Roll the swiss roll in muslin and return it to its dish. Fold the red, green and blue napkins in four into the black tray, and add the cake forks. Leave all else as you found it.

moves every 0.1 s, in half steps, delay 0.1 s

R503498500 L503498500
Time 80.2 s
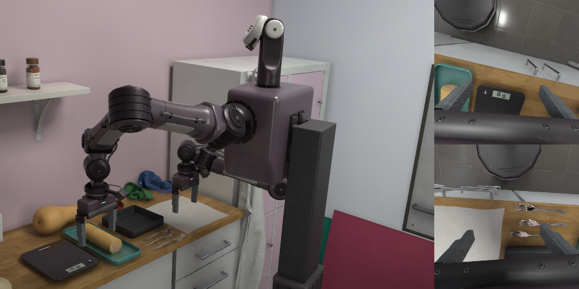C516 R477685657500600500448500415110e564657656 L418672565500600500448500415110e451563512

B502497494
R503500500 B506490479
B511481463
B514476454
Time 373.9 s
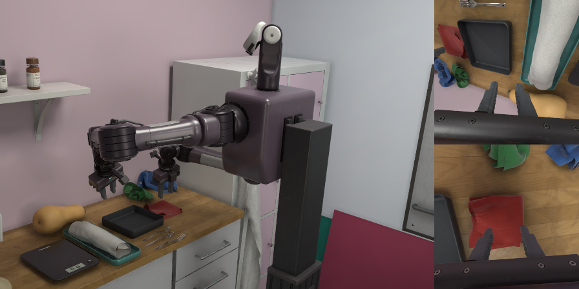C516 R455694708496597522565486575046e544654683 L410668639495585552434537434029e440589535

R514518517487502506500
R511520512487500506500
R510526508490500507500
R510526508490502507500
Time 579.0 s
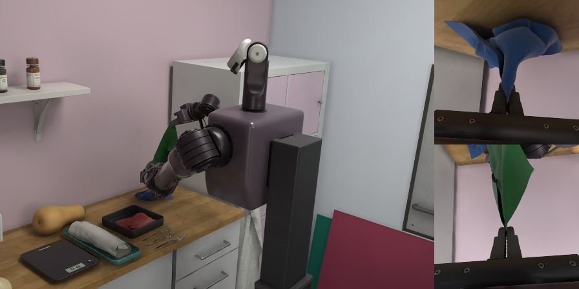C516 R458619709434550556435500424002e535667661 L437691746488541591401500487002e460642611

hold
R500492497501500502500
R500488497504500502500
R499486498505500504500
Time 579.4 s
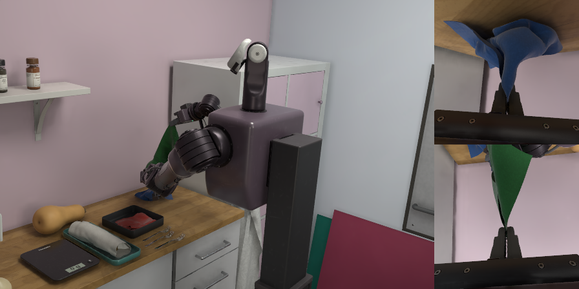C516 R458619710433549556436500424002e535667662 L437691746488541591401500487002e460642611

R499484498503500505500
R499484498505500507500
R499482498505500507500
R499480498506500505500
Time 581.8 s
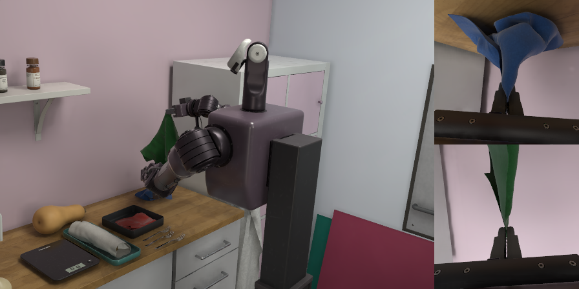C516 R453607714427527563435501424002e551659687 L437689747488539591401500487002e460642611

hold
hold
hold
hold
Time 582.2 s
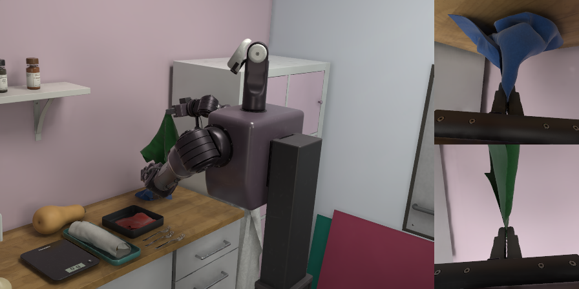C516 R453607714427527563435501424002e551659687 L437689747488539591401500487002e460642611

hold
hold
R504478492
hold
R506476491
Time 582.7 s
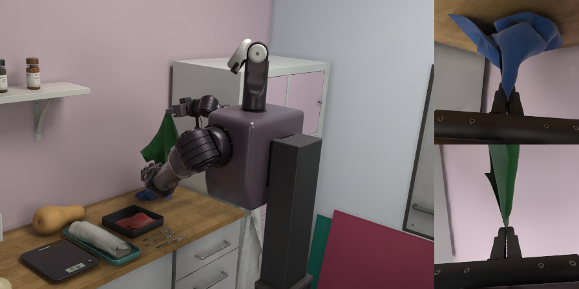C516 R453607714427527563435501424002e551659687 L437689747488539591401500487002e460642611

R506474491
R506472491
R506472491
R505470489
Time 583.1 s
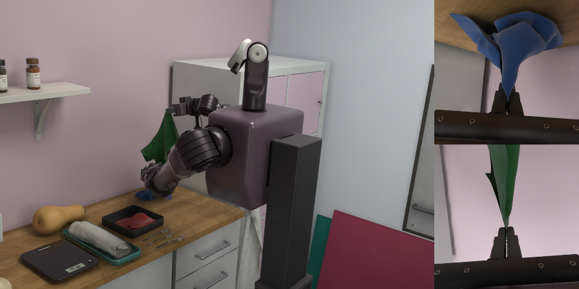C516 R453606714427527563435501424002e549659686 L437689747488539591401500488002e460642611

R505468489
R508466490
R508466490
R506466488
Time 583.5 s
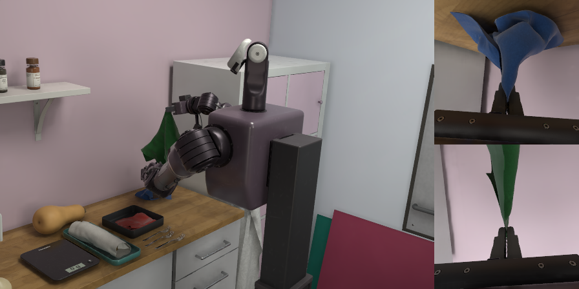C516 R453605715427527563435501424002e546660684 L437688747488539591401500488002e460642611

R506466488
R506466488
R506466488
R508466487
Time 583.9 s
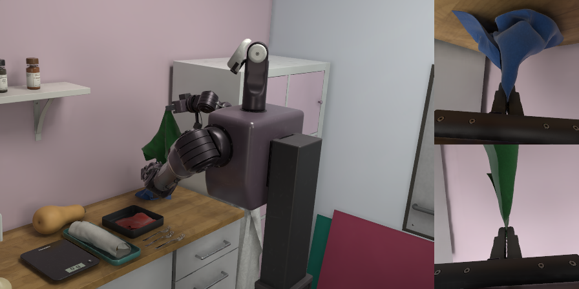C516 R453604715427528563435501424002e543660682 L437688747488538592401500488002e460642610

hold
R508468487
hold
hold
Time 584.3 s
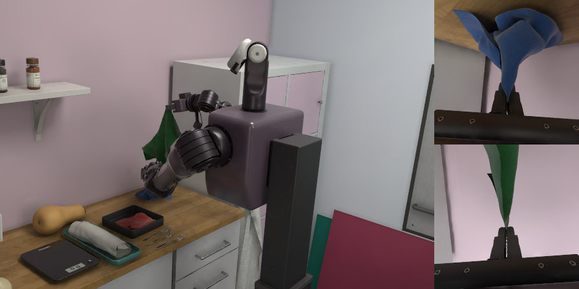C516 R453603715427528563435501424002e542660682 L437688747488538592401500488002e460642610

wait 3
R508468487
R508466487
R507464485
R507462485
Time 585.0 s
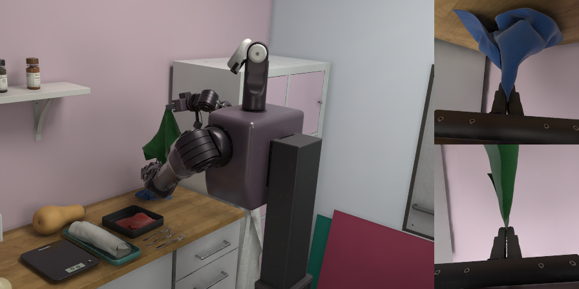C516 R453603715427528563435501424002e541660681 L438688747489538592401500488002e460642610

R507462485
R507460485
R510458486
R510456486
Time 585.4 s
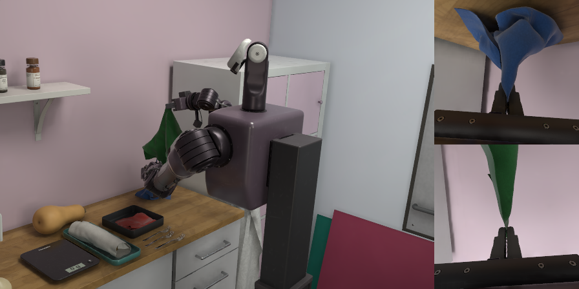C516 R453602715428529563435501424002e539660680 L438687747489538592401500488002e459642610

R509456484507498510500
R509456484
R509456484
R509456484
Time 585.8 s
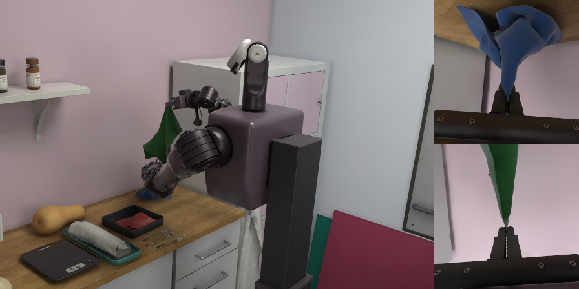C516 R453600715428529563435501424002e536660679 L438686748489538592401500488002e459643610

R509456484
R509456484
hold
R509458481
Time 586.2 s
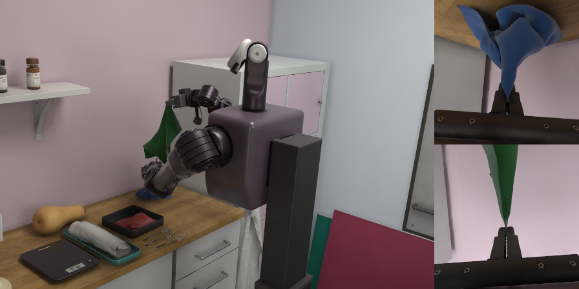C516 R453599715428529563435501424002e535660679 L438686748489537592401500488002e459643610

hold
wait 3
R510462483505498511504 L491544484492496499504
R510466483
R510474483
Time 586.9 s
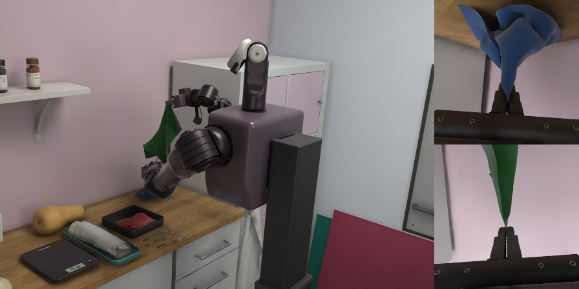C516 R453599715428529563434501425002e535660679 L438686748488538592401500487002e459643610

R509480481506498508500
R510486483505498507500 L492540486
R505508489501498502500
R504514492500498500500
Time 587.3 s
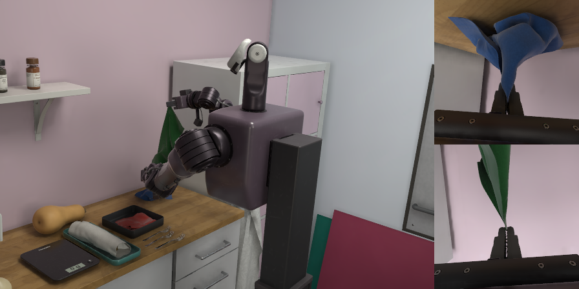C516 R454601714427528563435500424002e539661680 L437690747488540591401500487003e460642611

R503518493
R503520493499500498500
R504522495498500497500
R502522496496500498500 L500500493
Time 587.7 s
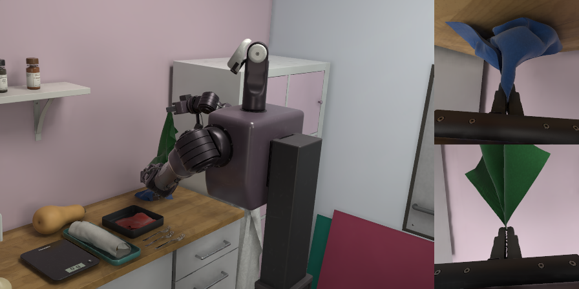C516 R454606714427530562435501424002e543661681 L437691746487541591401500486003e460642611

R501520494496500498500 L500494493
R501518494497500495500 L501488494
R500516497497500495500 L501484494
R500512500497500495500 L501482494
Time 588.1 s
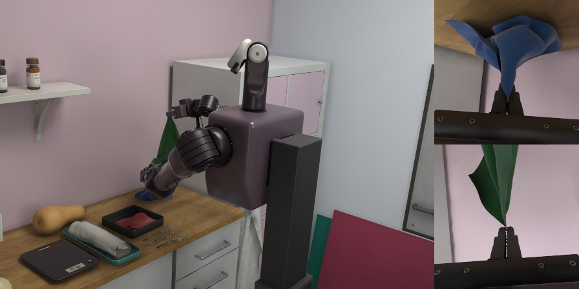C516 R454611713428533561435500424002e545663679 L437690746487541590401500486002e460642611

R500510500497500495500e477504482 L501482494
R499508498495500493500 L500484497
R498506501495500493500 L500486497502500499510
R498506501497500495500
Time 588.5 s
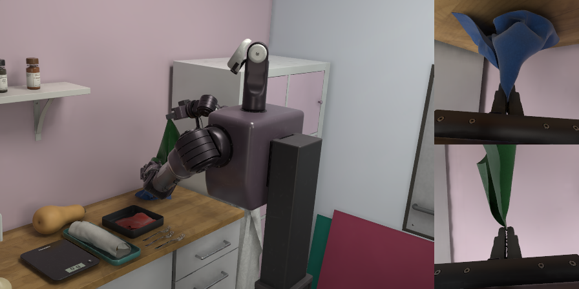C516 R454613714429538560436500424002e541664674 L437687746487541590401500486002e459643609

R500502500498500497500 L501496494500500500522
hold
hold
hold
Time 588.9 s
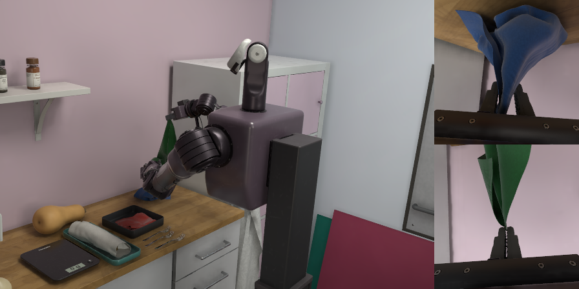C516 R453614715430541559436500424002e537665671 L437687746488541590401500486024e458643609

L499496496500500500513
hold
hold
hold
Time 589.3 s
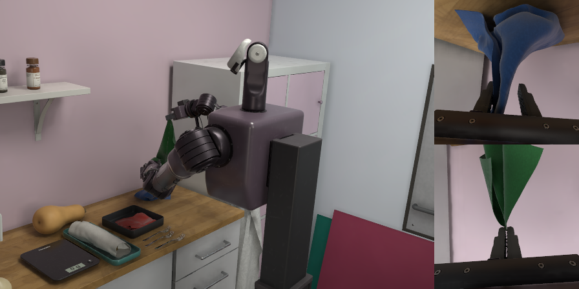C516 R453614715430541559436500424002e537665671 L436687746488541590401500486037e458643609

L501498494500500500513
hold
hold
hold
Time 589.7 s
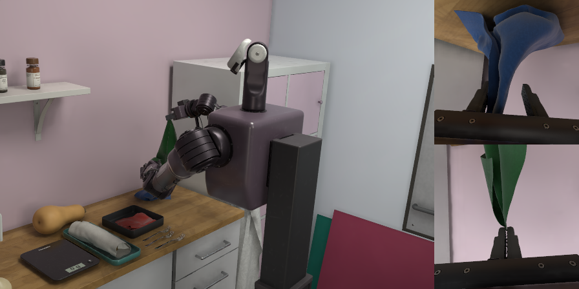C516 R453614715430541559436500424002e537665671 L437687746488541590401500486050e458643609

L501496494
L501496492
L501496487501502502500
L501496480503504500500
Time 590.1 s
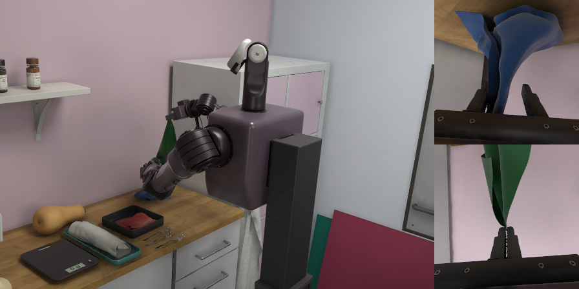C516 R453614715430541559436500424002e537665671 L437687746488541590401500486050e458644609

L502496472
L502496464502504499500
L502494462503506500500
L502494457503506500500
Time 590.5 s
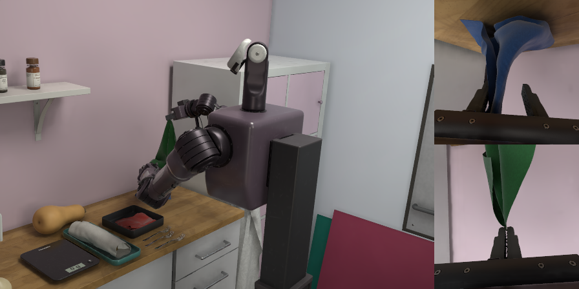C516 R453614715430541559436500424002e537665671 L437686740491540591401500490050e455648602

L504494453503506500500
R500496497 L503492452503506500500
R502494496 L503492452503506500500
R502494496 L503494452500506500500e479510456
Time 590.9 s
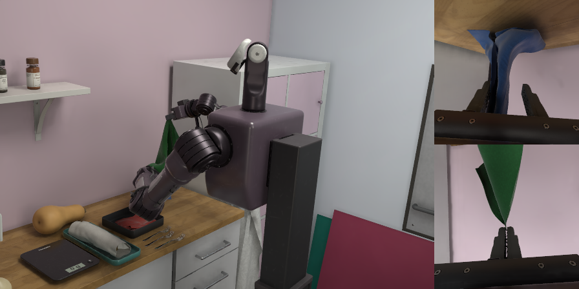C516 R453614715430541559436500424002e537665671 L437685730494538592400500494050e451654591

R503494498 L503494452500506500500e479508456
R503492498 L505492448503506500500e484510453
R503492498 L505492445503506500497
R502492496 L507488437502506499500
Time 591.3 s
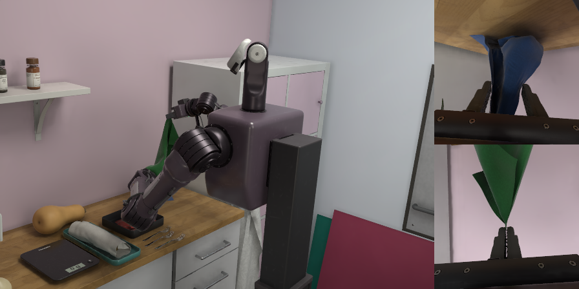C516 R454612715430541559436500424002e535664670 L438684718499537593400500499050e446658577

R502492496 L508488428502508499500
R503490498 L509486423503508500500
R503490498 L509484418503508500500
R503492498 L511482414502508499500
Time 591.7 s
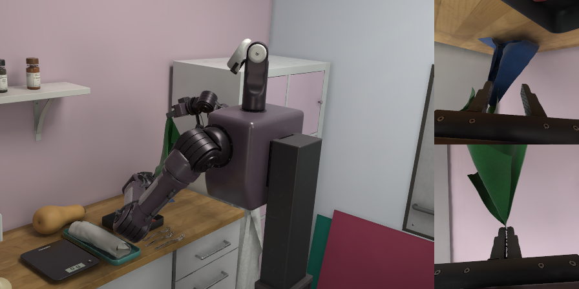C516 R454611715430541559436500423002e534664669 L440681703503536593400500504047e444659564

R506492498 L511482414502508499500
R506490498 L511482414500508500500
R504490499 L511480414500508500500
R504492499 L510482417502508499500
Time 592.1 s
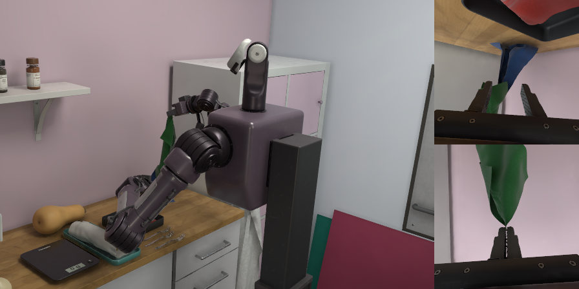C516 R454609714430540559436500423002e532664668 L442678684509536593400500509047e442657546

R504494499 L511484422503508500500e491466428
R504494499 L509484430503508500500
R504494499 L510486437502506499497
L509488447500504500497
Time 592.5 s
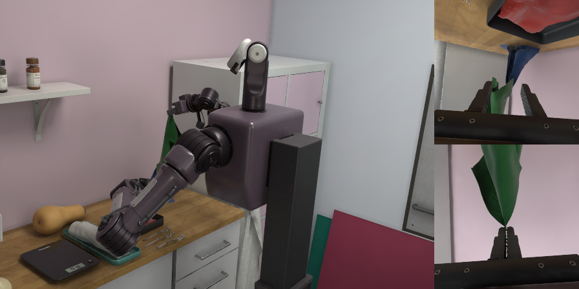C516 R455608714430541559436500424002e530663667 L444674667514534593401500515047e441650529

R504496499 L508490455500504500500
R503496500 L505492469
R503496500 L505494482500502500500
L503496493
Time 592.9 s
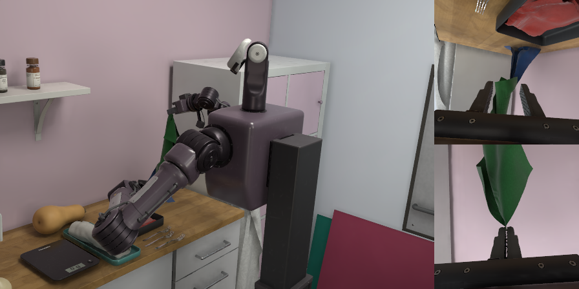C516 R455608714430541559436500424002e530663667 L445672658516535592402500517044e441644519

hold
hold
hold
hold
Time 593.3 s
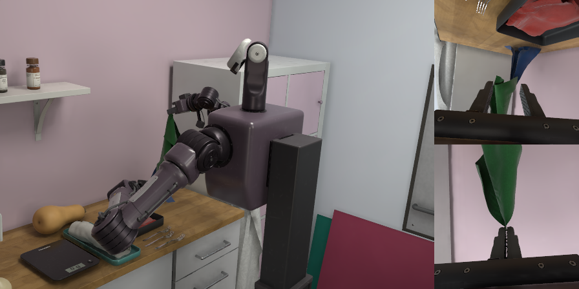C516 R455608714430541559436500424002e529663667 L445672658517535592402500518044e441643519

hold
L504500502
hold
hold
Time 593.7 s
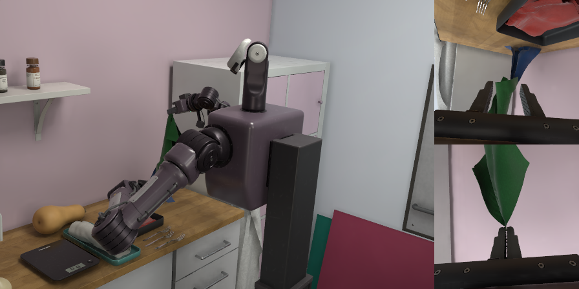C516 R455608714430541559436500424002e529663667 L445672658517535592402500518044e441643519

hold
hold
hold
hold
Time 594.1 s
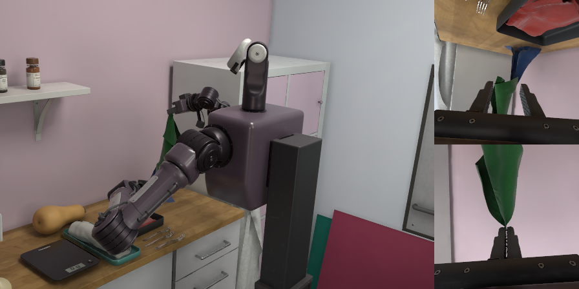C516 R455608714430541559436500424002e529663667 L445672658517535592402500518044e441643519

hold
hold
hold
hold
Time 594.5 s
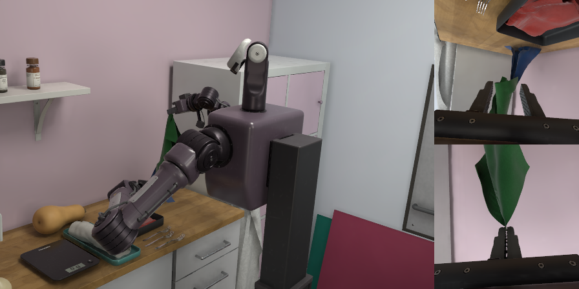C516 R455608714430541559436500424002e529663667 L445672658517535592402500518044e441643519

hold
hold
hold
hold
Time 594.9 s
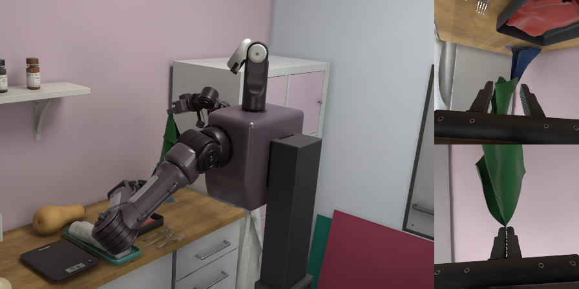C516 R455608714430541559436500424002e529663667 L445672658517535592402500518044e441643519

hold
hold
hold
hold
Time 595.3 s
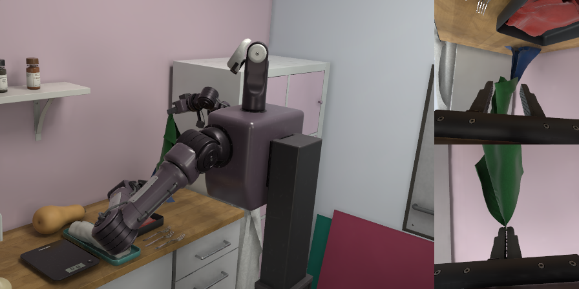C516 R455608714430541559436500424002e529663667 L445672658517535592402500518044e441643519

hold
hold
hold
hold
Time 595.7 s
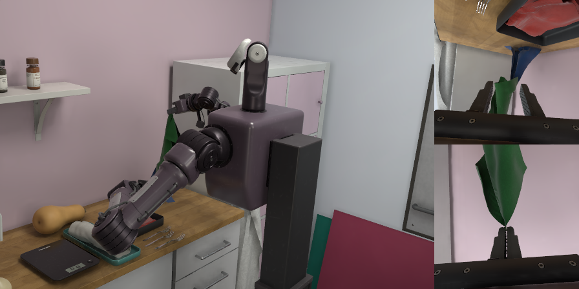C516 R455608714430541559436500424002e529663667 L445672658517535592402500518044e441643519

hold
hold
hold
hold
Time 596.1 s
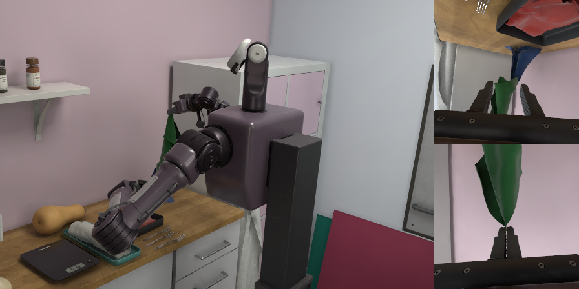C516 R455608714430541559436500424002e529663667 L445672658517535592402500518044e441643519

hold
hold
hold
hold
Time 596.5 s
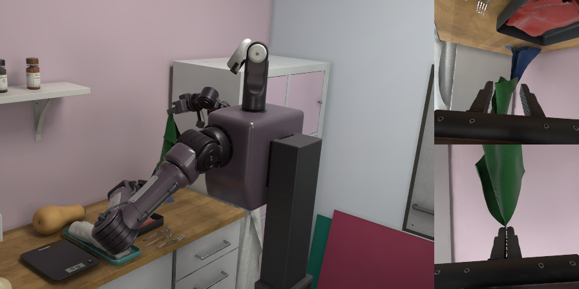C516 R455608714430541559436500424002e529663667 L445672658517535592402500518044e441643519

hold
hold
hold
hold
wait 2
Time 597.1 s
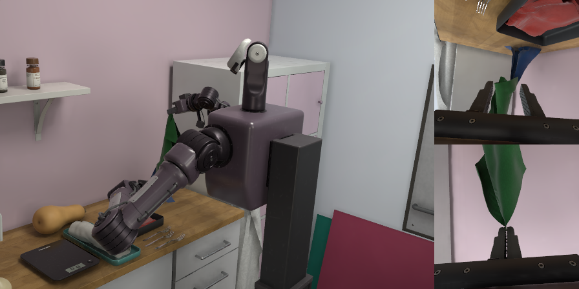C516 R455608714430541559436500424002e529663667 L445672658517535592402500518044e441643519

hold
hold
hold
hold
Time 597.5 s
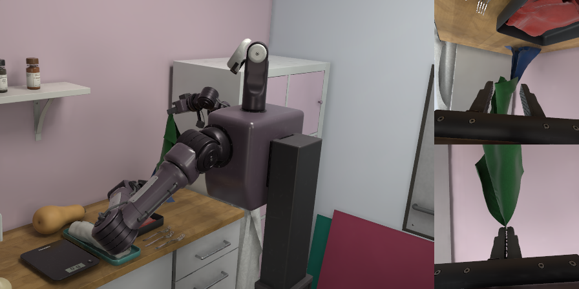C516 R455608714430541559436500424002e529663667 L445672658517535592402500518044e441643519

hold
hold
hold
hold
hold
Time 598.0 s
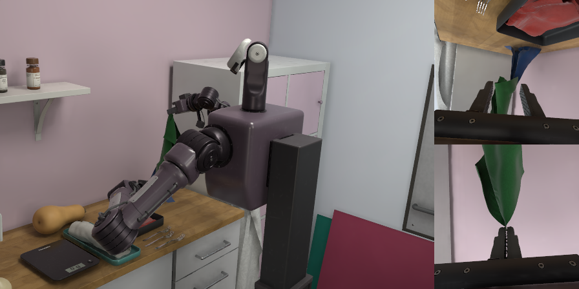C516 R455608714430541559436500424002e529663667 L445672658517535592402500518044e441643519

hold
hold
hold
hold
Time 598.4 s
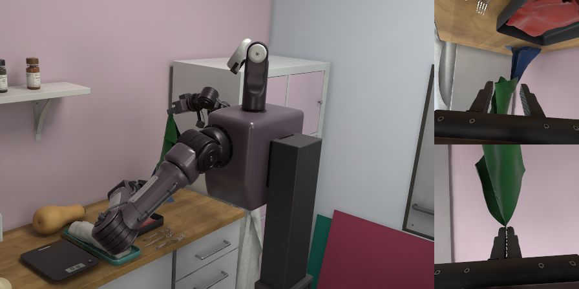C516 R455608714430541559436500424002e529663667 L445672658517535592402500518044e441643519

hold
hold
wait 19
R504496499 L503496500
R504484499e502486506 L503486500e498488504
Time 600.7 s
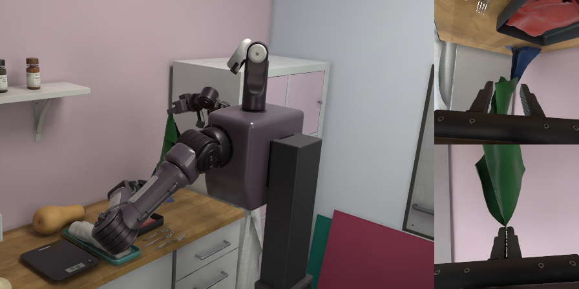C516 R455608714430541559436500424002e529663667 L445672658517535592402500518044e441643519

R503468500e503470508 L503470500e500470503
R504458499e501458504 L503458498e500460503
R504456499e500456503 L503456498e500460503
R504462499e503460505 L504462499e500462503
